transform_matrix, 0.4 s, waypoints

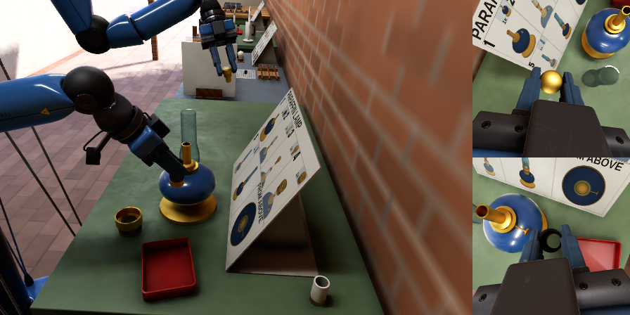R 500 -62 991, 50 34 -80, 55 -83 0, 28. L 562 271 1105, 33 -49 -81, -93 -32 -19, 30. Base. Camera 655 -619 1350, -5 86 -50, 100 9 4
right matrix: 0.664 0.553 0.503 0.500 0.438 -0.833 0.337 -0.062 0.606 -0.003 -0.796 0.991; gripper: 0.028
left matrix: 0.163 -0.929 0.332 0.562 -0.814 -0.317 -0.487 0.271 0.558 -0.191 -0.808 1.105; gripper: 0.030
base: 0.000 0.000 0.000

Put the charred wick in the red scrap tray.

right matrix: 0.675 0.535 0.507 0.506 0.427 -0.845 0.323 -0.156 0.601 -0.002 -0.799 0.903; gripper: 0.023
left matrix: 0.163 -0.929 0.332 0.563 -0.813 -0.317 -0.488 0.272 0.558 -0.190 -0.808 1.104; gripper: 0.025
